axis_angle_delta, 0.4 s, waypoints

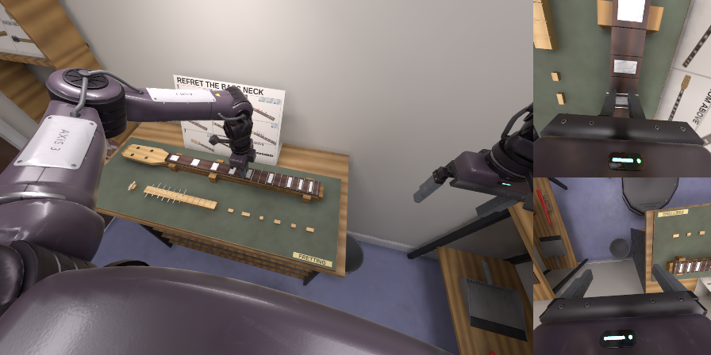R 418 -293 304, 0 0 -100, 0 100 0, 110. L 543 222 75, 1 0 -100, 100 2 1, 20. Base. Head 16 54. Camera 122 18 677, 56 16 -81, 27 -96 0

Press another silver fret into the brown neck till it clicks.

right position: 0.2 0.0 -0.1; rotation: 0.01 0.99 0.11 0.1
left position: 0.0 0.0 0.1; rotation: -0.16 0.93 -0.32 0.3
base: 0.0 0.0 0.0
